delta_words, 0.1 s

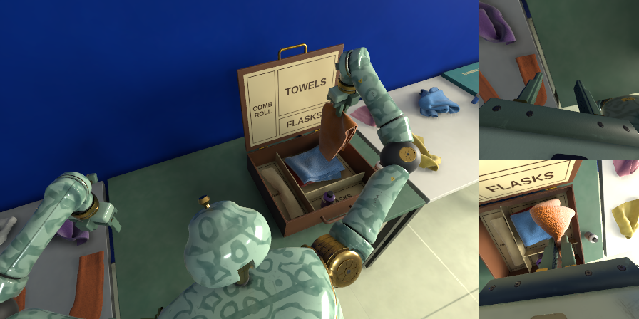R 325 623 749, 9 98 17, 92 -14 35, 9. L -422 710 375, -4 100 9, 99 5 -12, 59. Base. Camera 924, -3 75 66, 100 5 0

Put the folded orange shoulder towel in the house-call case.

R right 9 down 10 away 6 tipright 1 close 4 L right 0 B500500500
